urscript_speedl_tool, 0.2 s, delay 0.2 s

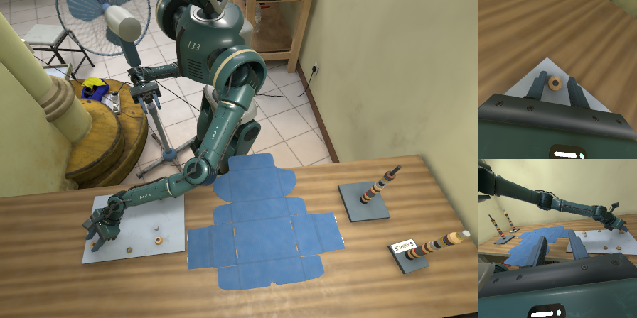R -326 724 699, 44 0 -90, -90 -1 -44, 42. L -506 925 238, -60 64 -48, -63 0 78, 42. Base. Camera 967, 1 84 54, 100 -1 0

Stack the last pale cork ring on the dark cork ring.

speedl(in_tool([0.000, 0.000, 0.000, 0.00, 0.00, 0.00]), a=5) # right
rq_move(157) # right
speedl(in_tool([-0.003, -0.002, 0.005, 0.00, 0.00, 0.00]), a=5) # left
rq_move(157) # left
set_base([0.000, 0.000, 0.00])
